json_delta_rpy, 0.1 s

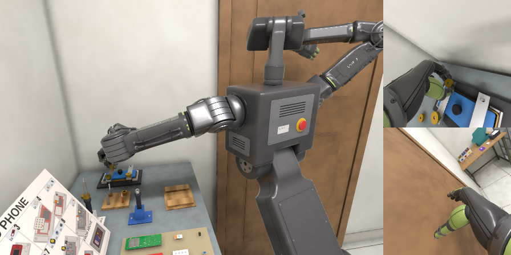R 216 -383 585, 82 -55 -14, -57 -80 -20, 96, tips 15 -12 123, 21 106 124, 4 106 125, -13 107 122, -28 104 102. L 539 488 60, -1 1 -100, -87 -50 0, 22, tips 15 -30 124, 24 -66 126, 6 -67 125, -10 -40 66, -21 -39 60. Base. Camera -529 609 578, 84 -45 -32, -48 -88 -2

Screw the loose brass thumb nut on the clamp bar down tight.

{"right": {"position": {"x": 0.0, "y": 0.3, "z": 0.1}}, "left": {"position": {"x": -0.5, "y": 0.3, "z": -0.1}, "rotation": {"roll": 0.0, "pitch": 0.1, "yaw": -7.5}, "grip": 0.04, "thumb": {"thumb_x": 0.4, "thumb_y": -6.7, "thumb_z": -2.0}, "index": {"index_x": -0.6, "index_y": 3.0, "index_z": -1.1}, "middle": {"middle_x": 0.0, "middle_y": 3.3, "middle_z": -1.0}, "ring": {"ring_x": 0.0, "ring_y": 0.0, "ring_z": -1.5}, "little": {"little_x": 0.5, "little_y": 0.0, "little_z": -1.1}}}
